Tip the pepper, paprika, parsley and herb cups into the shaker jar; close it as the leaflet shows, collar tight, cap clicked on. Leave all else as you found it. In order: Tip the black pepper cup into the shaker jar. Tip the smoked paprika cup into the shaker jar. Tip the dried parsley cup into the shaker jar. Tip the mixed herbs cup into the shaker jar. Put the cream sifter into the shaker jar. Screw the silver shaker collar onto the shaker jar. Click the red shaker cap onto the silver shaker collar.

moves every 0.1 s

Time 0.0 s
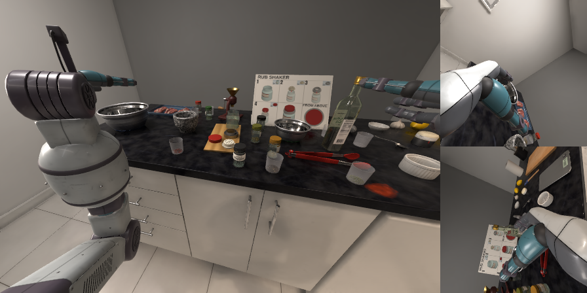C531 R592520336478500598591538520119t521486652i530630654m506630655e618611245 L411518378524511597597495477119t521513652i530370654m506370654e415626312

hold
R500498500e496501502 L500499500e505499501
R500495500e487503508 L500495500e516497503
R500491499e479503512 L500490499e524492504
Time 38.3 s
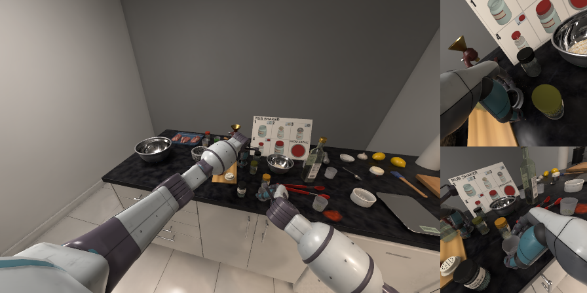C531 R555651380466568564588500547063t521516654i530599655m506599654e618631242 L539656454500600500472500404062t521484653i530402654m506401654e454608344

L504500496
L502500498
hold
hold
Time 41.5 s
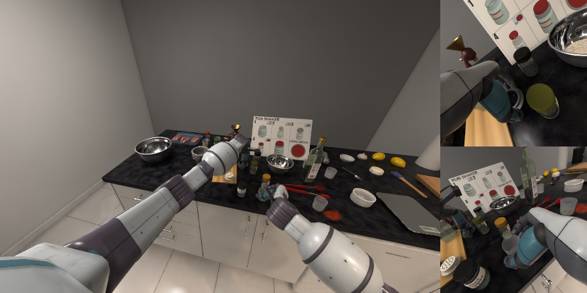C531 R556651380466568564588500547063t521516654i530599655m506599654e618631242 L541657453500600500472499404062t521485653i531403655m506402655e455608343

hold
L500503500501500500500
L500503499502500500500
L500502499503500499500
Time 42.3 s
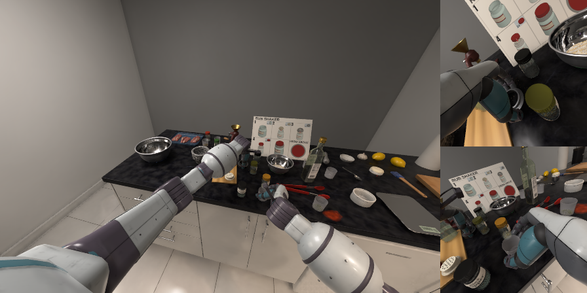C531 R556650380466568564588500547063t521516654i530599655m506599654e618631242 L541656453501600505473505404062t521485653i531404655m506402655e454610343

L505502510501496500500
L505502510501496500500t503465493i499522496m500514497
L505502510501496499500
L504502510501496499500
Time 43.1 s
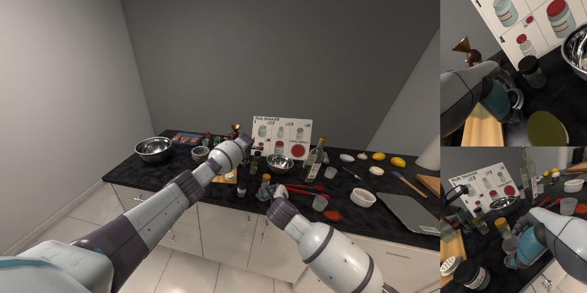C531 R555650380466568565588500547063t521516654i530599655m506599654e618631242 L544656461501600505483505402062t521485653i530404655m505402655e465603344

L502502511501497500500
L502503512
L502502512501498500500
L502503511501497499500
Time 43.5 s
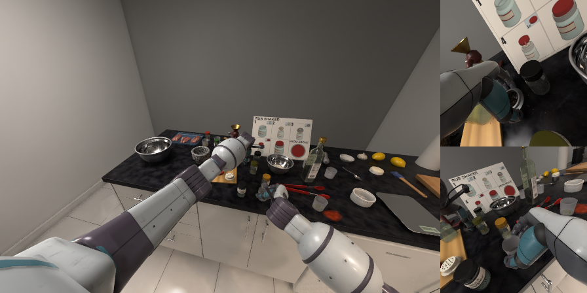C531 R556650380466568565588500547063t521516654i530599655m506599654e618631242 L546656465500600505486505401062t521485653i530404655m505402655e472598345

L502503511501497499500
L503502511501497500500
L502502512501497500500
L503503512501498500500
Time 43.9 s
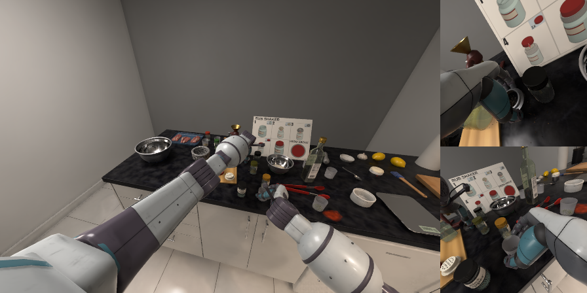C531 R555650380466568565588500547063t521516654i530599655m506599654e618631242 L547656470501600505491505401062t521485653i530404655m505402655e480591346

L502503510501498500500
L502503507501498500500
L501503505e523476497
L500502504501499500500
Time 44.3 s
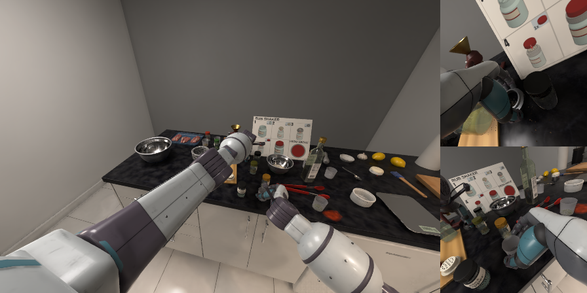C531 R556651380466568565588500547063t521516654i530599655m506599654e618631242 L547656473501600504493504400062t521485653i530404655m505402655e490580346

L500502503
Le500502500
hold
hold
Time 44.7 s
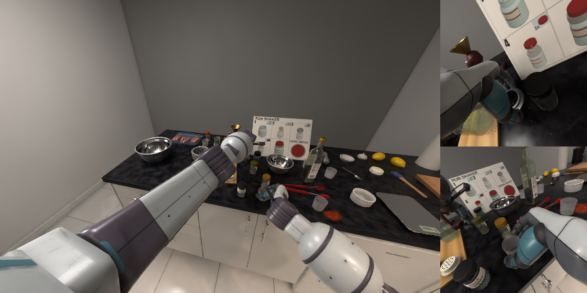C531 R555651380466568564588500547063t521516654i530599655m506599654e618631242 L547656473501600505494505400062t521485653i530404655m505402655e492578346

hold
Lt502463493
hold
hold
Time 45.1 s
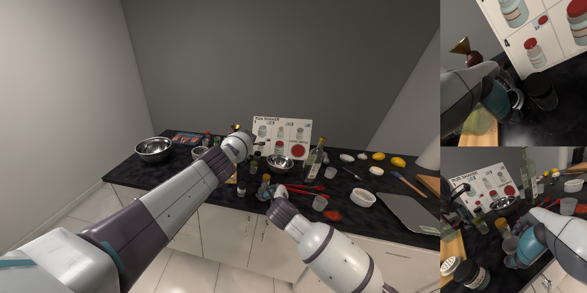C531 R555650380466568565588500547063t521516654i530599655m506599654e618631242 L547656473501600505494505400062t521485653i530404655m505402655e492578346

hold
hold
L500503500
L499503499500500500500
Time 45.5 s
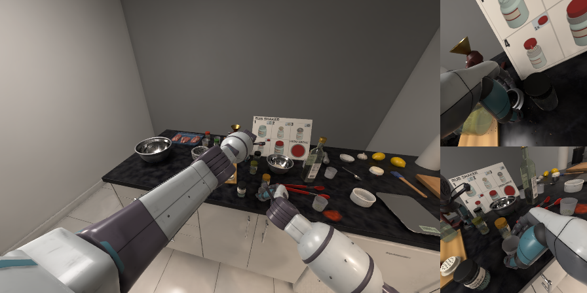C531 R555650380466568565588500547063t521516654i530599655m506599654e618631242 L547656473501600505494505400062t520485653i530404655m505402655e490580346

L498503498499501500500
L498503496498501500500
L498503494497501501500
L498503494497501501500
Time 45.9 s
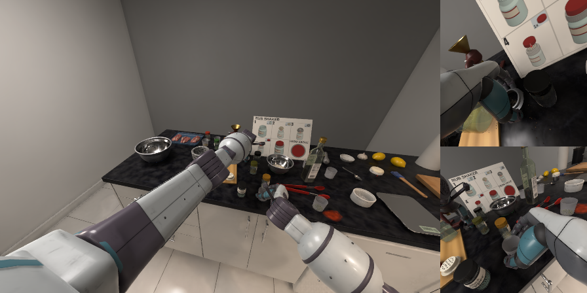C531 R555651380465568564588500547063t521516654i530599655m506599654e618631242 L547656471500600502493502400062t520485653i530404655m505402655e486583346

L499502494498501500500
L500502494498501499500
L500501494498502499500
L501501494498502499500
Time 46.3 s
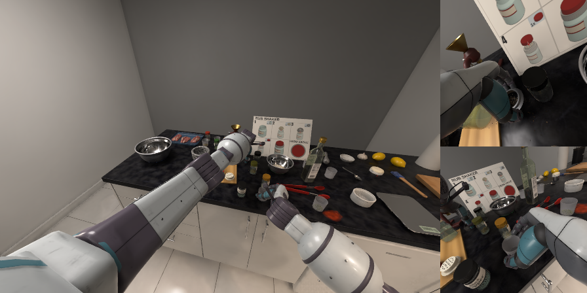C531 R555650380465568564588500547063t521516654i530599655m506599654e618631242 L547657468500600499491499400062t520485653i530404655m505402655e482587346

L502501494498502499500
L503501494497502499500
L503501494497502499500
L503501493498502499500
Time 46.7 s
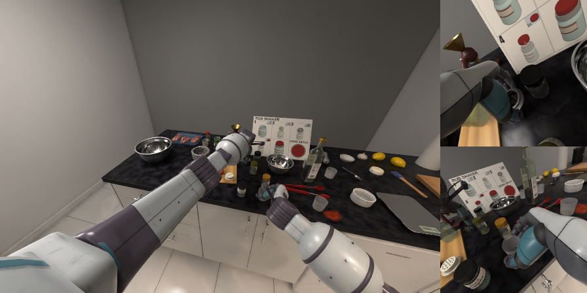C531 R556650380466568565588500547063t521516654i530599655m506599654e618631242 L548656466501600496488496401062t520485653i530404655m505402655e480589347

L503501492499502499500
L503501492499502499500
L504501492499502499500
L505501492499502500500
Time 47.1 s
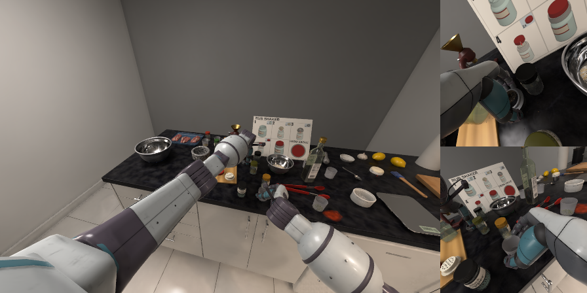C531 R556650380466568564588500547063t521516654i530599655m506599654e618631242 L549656463502600496485496401062t520485653i530404655m505402655e476594346

L504502492499503500500
L503501492
L502501493500503500500
L502502493500503500500
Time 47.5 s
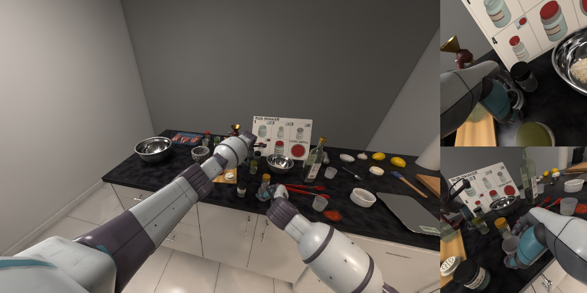C531 R555650380465568564588500547063t521516654i530599655m506599654e618631242 L550656459502600496481496402062t520485653i530404655m505402655e472598345

L502501493499503499500
L502501492499503499500
L502502493500502500500
L502502495501501501500
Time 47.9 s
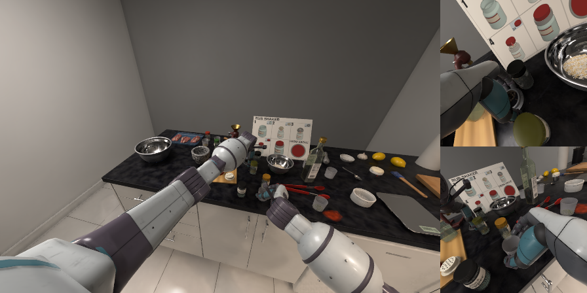C531 R556650380465568564588500547063t521516654i530599655m506599654e618631242 L551656456502600496478497403062t520485653i530404655m505402655e469601344

L501502497501500501500
L501503498502500502500
hold
L500503499501500501500
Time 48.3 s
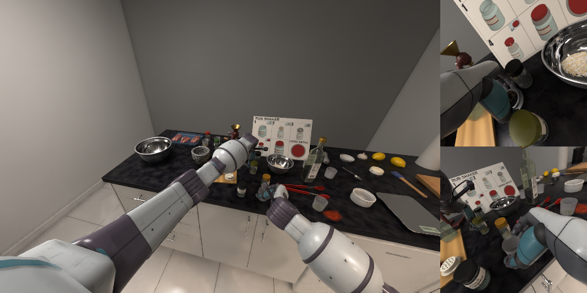C531 R556650380466568564588500547063t521516654i530599655m506599654e618631242 L551657456500600499477499403062t520485653i530404655m505402655e468603344

hold
hold
hold
hold
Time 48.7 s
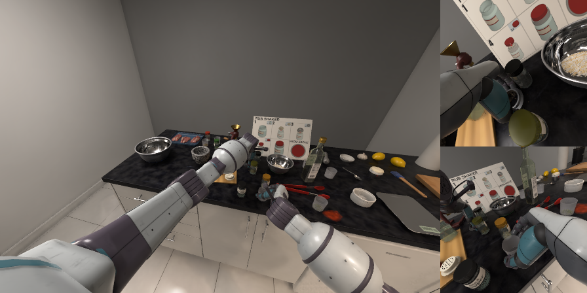C531 R556651380466568564588500547063t521516654i530599655m506599654e618631242 L551657455500600500477500403062t520485653i530404655m505402655e468603344

hold
hold
hold
hold
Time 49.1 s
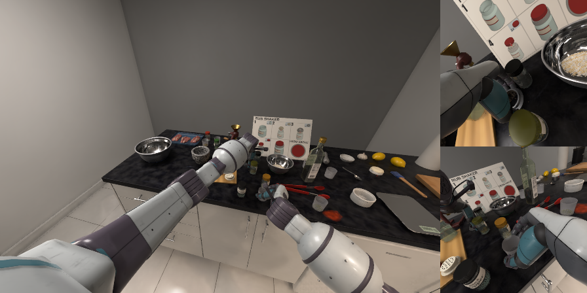C531 R555651380466568564588500547063t521516654i530599655m506599654e618631242 L551657455500600500477500403062t520485653i530404655m505402655e468603344

hold
hold
hold
hold
hold
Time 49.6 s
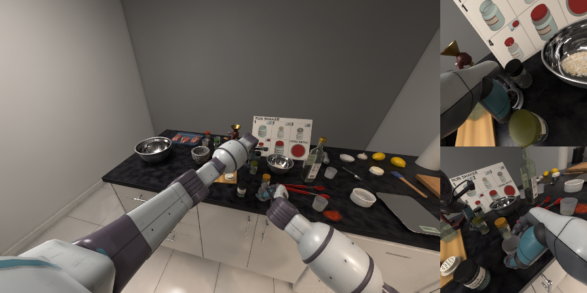C531 R555651380466568564588500547063t521516654i530599655m506599654e618631242 L551657455500600500477500403062t520485653i530404655m505402655e468603344

hold
hold
hold
hold
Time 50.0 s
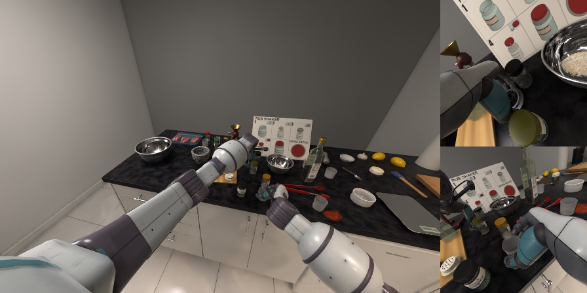C531 R555650380466568564588500547063t521516654i530599655m506599654e618631242 L551657455500600500477500403062t520485653i530404655m505402655e468603344

hold
hold
hold
hold
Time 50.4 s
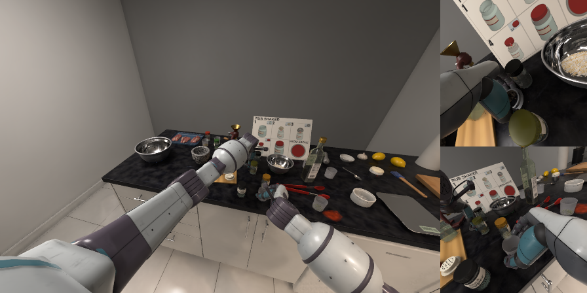C531 R555650380466568564588500547063t521516654i530599655m506599654e618631242 L551657455500600500477500403062t520485653i530404655m505402655e468603344

hold
hold
hold
hold
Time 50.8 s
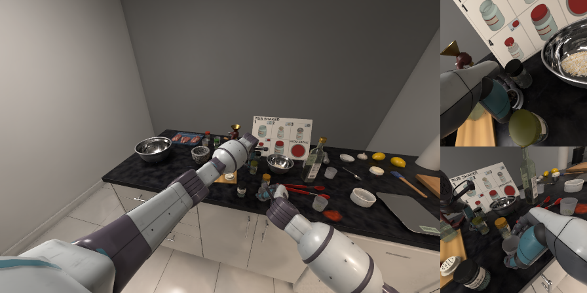C531 R555650380466568564588500547063t521516654i530599655m506599654e618631242 L551657455500600500477500403062t520485653i530404655m505402655e468603344

hold
hold
hold
hold
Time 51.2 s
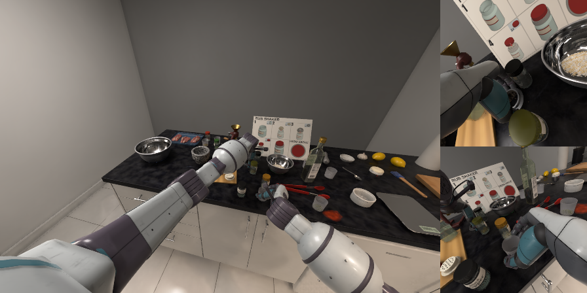C531 R555650380466568564588500547063t521516654i530599655m506599654e618631242 L551657455500600500477500403062t520485653i530404655m505402655e468603344

hold
hold
hold
hold
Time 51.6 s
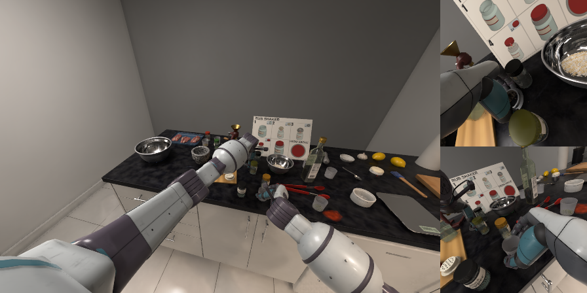C531 R555650380466568564588500547063t521516654i530599655m506599654e618631242 L551657455500600500477500403062t520485653i530404655m505402655e468603344

hold
hold
hold
hold
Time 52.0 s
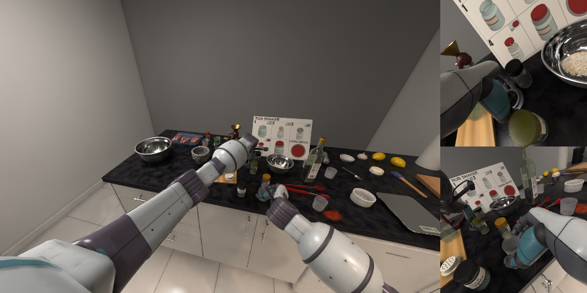C531 R555650380466568564588500547063t521516654i530599655m506599654e618631242 L551657455500600500477500403062t520485653i530404655m505402655e468603344

hold
hold
hold
hold
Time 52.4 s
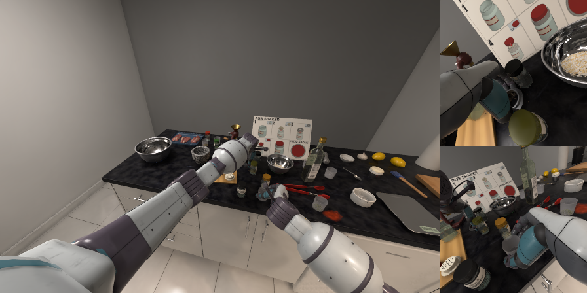C531 R555650380466568564588500547063t521516654i530599655m506599654e618631242 L551657455500600500477500403062t520485653i530404655m505402655e468603344

hold
hold
hold
hold
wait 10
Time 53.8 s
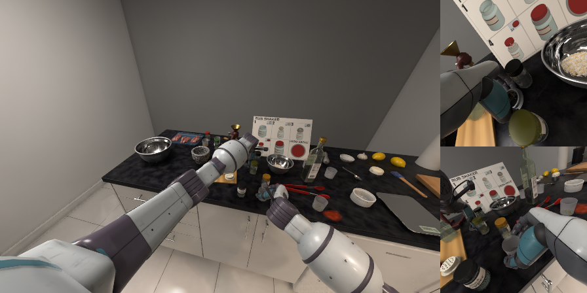C531 R555650380466568564588500547063t521516654i530599655m506599654e618631242 L551657455500600500477500403062t520485653i530404655m505402655e468603344

hold
hold
hold
hold
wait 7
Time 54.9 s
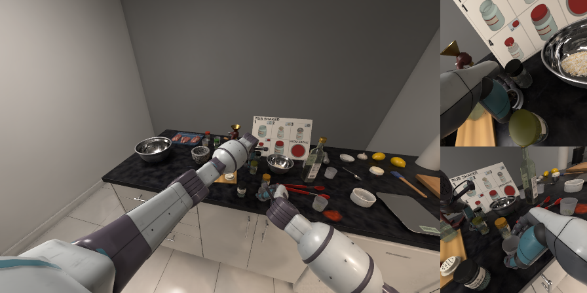C531 R555650380466568564588500547063t521516654i530599655m506599654e618631242 L551657455500600500477500403062t520485653i530404655m505402655e468603344

hold
hold
hold
hold
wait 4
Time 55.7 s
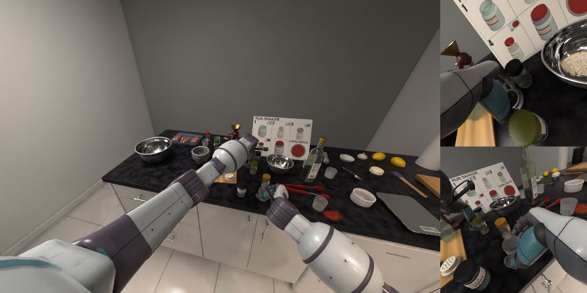C531 R555650380466568564588500547063t521516654i530599655m506599654e618631242 L551657455500600500477500403062t520485653i530404655m505402655e468603344

L498502499500502500500
L496502498500504501500
L493502497500507501500
L490502495499509501500
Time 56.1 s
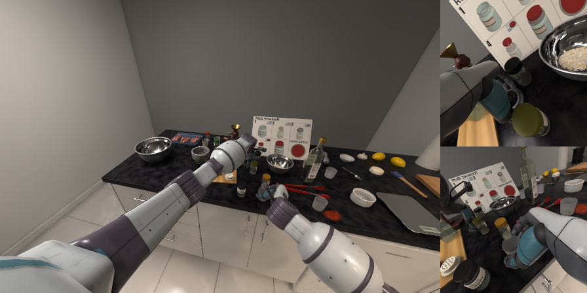C531 R555650380465568565588500547063t521516654i530599655m506599654e618631242 L549657454499600500470499405062t520485653i530404655m505402655e465604344

L488502494499509500500
L488502493499508499500
L488502492499506499500
L489502491499504500500
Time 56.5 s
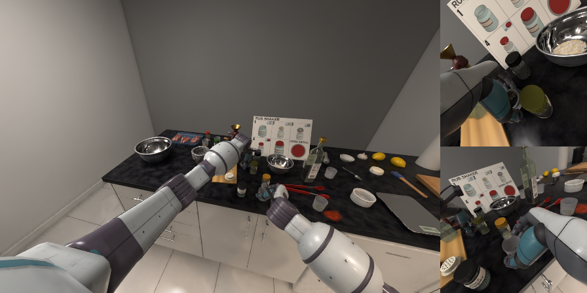C531 R556650380465568564588500547063t521516654i530599655m506599654e618631242 L545657451499600499461499408062t520485653i530404655m505402655e457607343

L491502490
L492502489499500500500
L493502488499497500500
L493502488500495500500
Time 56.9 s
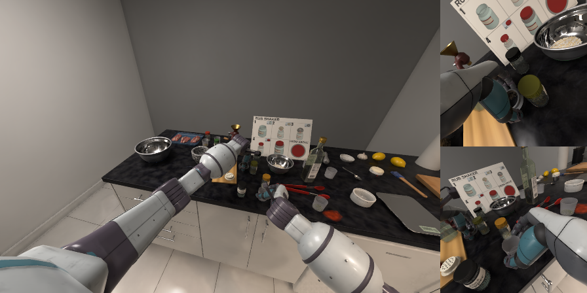C531 R555650380465568564588500547063t521516654i530599655m506599654e618631242 L541657446499600499462499407062t520485653i530404655m505402655e451611342

L494502487500494500500
L495501487499493500500
L497502487499492500500
L498502487499491500500
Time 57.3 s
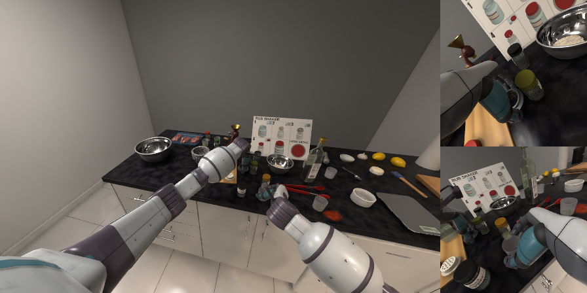C531 R556650380465568564588500547063t521516654i530599655m506599654e618631242 L540657441500600499472499404062t520485653i530404655m505402655e447616339

L498502486499490501500
L498502486500490501500
L498502486500491501500
L498502486499491501500
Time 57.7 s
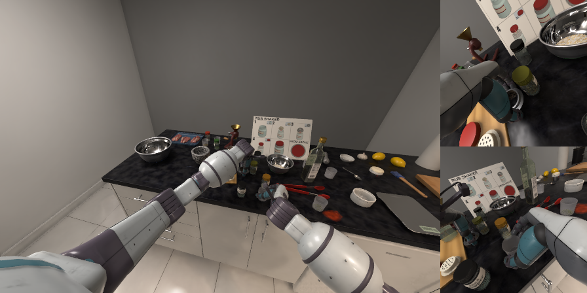C531 R555650380465568564588500547063t521516654i530599655m506599654e618631242 L539657435500600499486499401062t520485653i530404655m505402655e446620337

L500502486499491500500
L501502486500491500500
L500502486500491501500
L501502486499491501500
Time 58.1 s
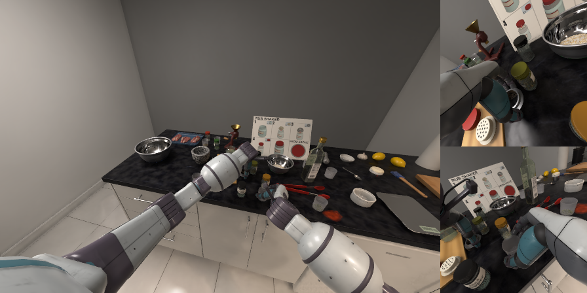C531 R555650380465568564588500547063t521516654i530599655m506599654e618631242 L538657429500600499499499400062t520485653i530404655m505402655e447623334

L502502486499492501500
L502502486500492501500
L503502486500493500500
L504502486499493500500
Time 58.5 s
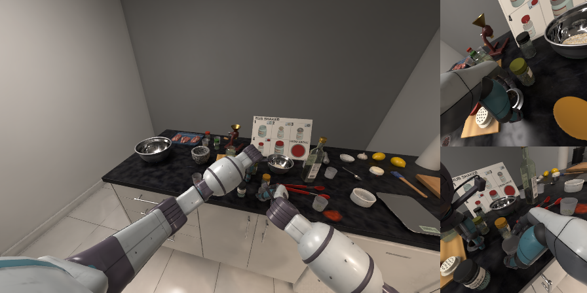C531 R555650380466568564588500547063t521516654i530599655m506599654e618631242 L539657423501600499510499401062t520485653i530404655m505402655e448626332

L504502487499493501500
L505502487500493501500
L505502487500494500500
L505502488499495500500
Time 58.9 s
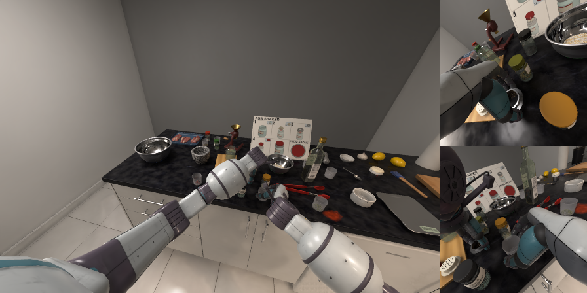C531 R555650380466568564588500547063t521516654i530599655m506599654e618631242 L541657417501600499520499402062t520485653i530404655m505402655e451628330

L504502491499496501500
L503502494500497501500
L502502497
hold
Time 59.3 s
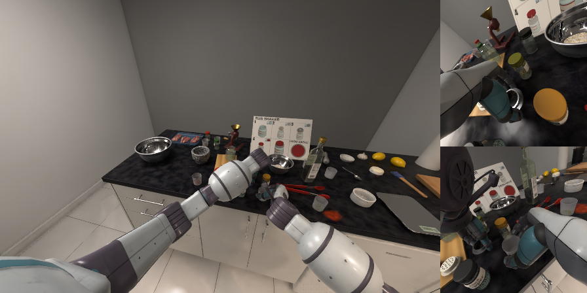C531 R555650380466568564588500547063t521516654i530599655m506599654e618631242 L542657415500600499523499403062t520485653i530404655m505402655e452629329

hold
hold
hold
hold
R501498499t500499500i500501500m500501500
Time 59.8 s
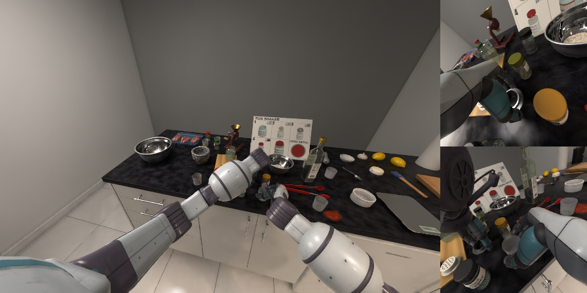C531 R555650380466568564588500547063t521516654i530599655m506599654e618631242 L542657415500600499523499403062t520485653i530404655m505402655e453629329

R502494496t500496500i500505500m500505500
R505487492t500495500
R507481488i500504500m500504500e511492494
R509476484502501501500m500502500e514491490
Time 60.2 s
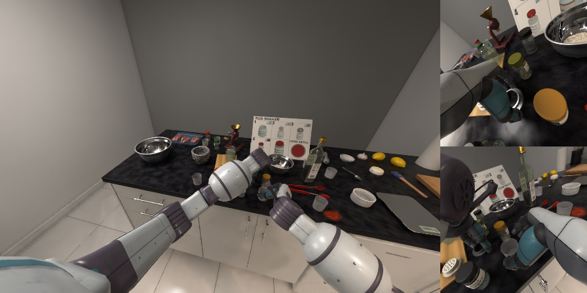C531 R557645377466568565588500547071t521512654i530604655m506604654e621629240 L542657415500600499523499403062t520485653i530404655m505402655e453629329

R509476481504502502500e512494485
R506487481508505503500e504506478
R503499484514508505500e493518473
R498516488519510507500e480532468
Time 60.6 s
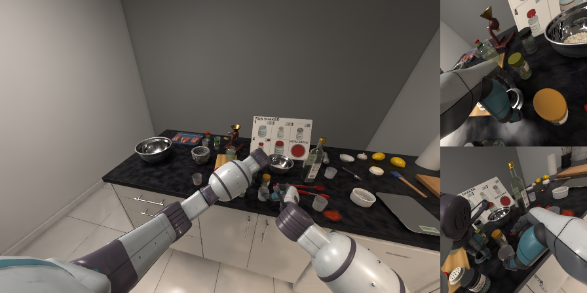C531 R560639369468558575592499540073t521511654i530604655m506605654e623631232 L542657416500600499523499403062t520485653i530404655m505402655e453629329

R495525491522512508500e468540467
R493529493522513508500e461541470
R493525494521511507500e455540472
R494520496516508505500e457533476
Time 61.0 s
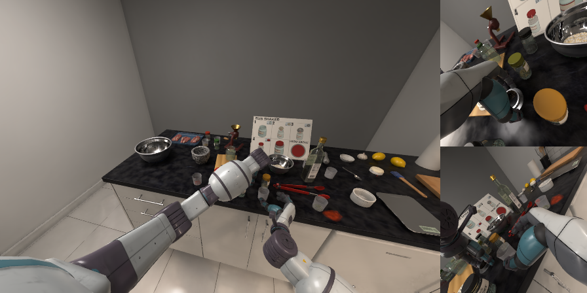C531 R558647367477529593597499524073t521511654i530604655m506605654e608647219 L542657415500600499523499403062t520485653i530404655m505402655e453629329

R496515497510506504500e466524483
R499506499e481512492
Re493505496
R500501500501501500500
